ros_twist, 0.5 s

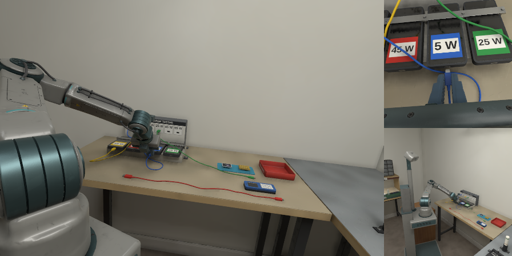R 590 157 55, 61 21 -77, 32 -95 0, 11. Base. Camera -110 -335 401, 89 38 -25, 41 -91 9

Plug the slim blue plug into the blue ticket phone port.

twist: {linear: {x: 0.018, y: 0.005, z: 0.000}, angular: {x: 0.00, y: 0.00, z: 0.00}}
gripper: {position: 0.000}
cmd_vel: {linear: {x: 0.000, y: 0.000}, angular: {z: 0.000}}
